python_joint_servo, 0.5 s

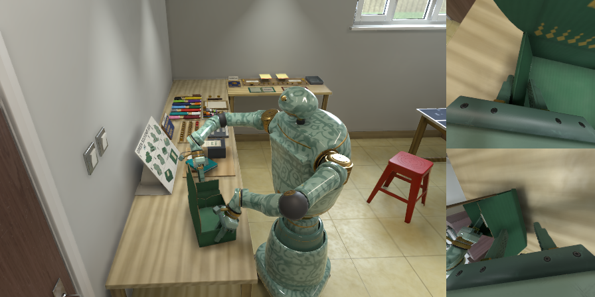R joints 80 57 -73 106 122 -76 71, 505 -178 108, 7 57 -82, -11 -81 -57, 54. L joints 108 29 -121 111 68 -70 112, 544 113 36, 52 -5 -85, -13 -99 -2, 30. Torso joints 258. Base. Camera 862 958 990, -33 -80 -50, -92 38 0
right.servo_j([1.400, 0.991, -1.282, 1.845, 2.129, -1.321, 1.246])
right.gripper.move(0.054)
left.servo_j([1.877, 0.501, -2.119, 1.945, 1.183, -1.219, 1.954])
left.gripper.move(0.030)
torso.move(0.258)
base.move(0.000, 0.000, 0.000)

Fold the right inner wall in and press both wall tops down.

right.servo_j([1.427, 0.841, -1.315, 1.827, 2.022, -1.294, 1.380])
left.servo_j([1.877, 0.497, -2.121, 1.942, 1.187, -1.222, 1.953])
left.gripper.move(0.029)
